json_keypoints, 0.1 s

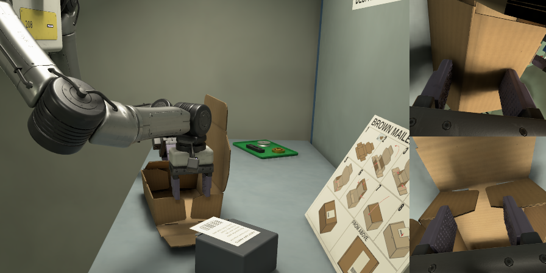R 477 -114 903, 2 0 -100, -95 -30 -2, 62. L 407 96 906, 22 -67 -71, 22 -68 70, 62. Base. Camera 548 -1072 1253, -4 97 -22, 100 5 2
{"right": {"points": [474.2, -114.1, 1023.4, 515.5, -101.2, 904.3, 437.8, -126.0, 902.6]}, "left": {"points": [380.4, 176.8, 990.9, 415.6, 68.7, 934.6, 397.7, 124.2, 876.8]}, "base": [0.0, 0.0, 0.000]}

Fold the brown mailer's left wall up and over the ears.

{"right": {"points": [469.4, -106.1, 1008.4, 509.7, -93.6, 888.6, 430.2, -118.9, 888.3]}, "left": {"points": [379.3, 177.2, 990.5, 414.6, 69.4, 933.8, 396.6, 124.9, 876.3]}, "base": [0.0, -0.1, 0.000]}
